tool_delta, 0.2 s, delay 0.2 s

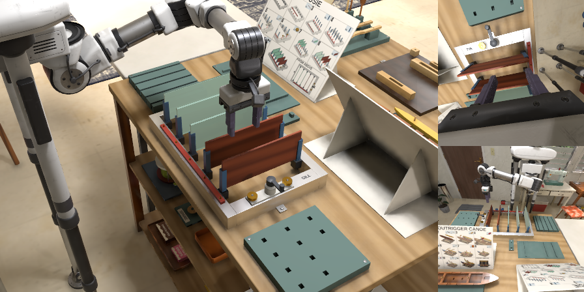R 57 747 944, 0 100 0, -87 0 -50, 60. Base. Camera 992, 0 65 76, 100 0 0

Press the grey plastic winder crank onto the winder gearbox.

done
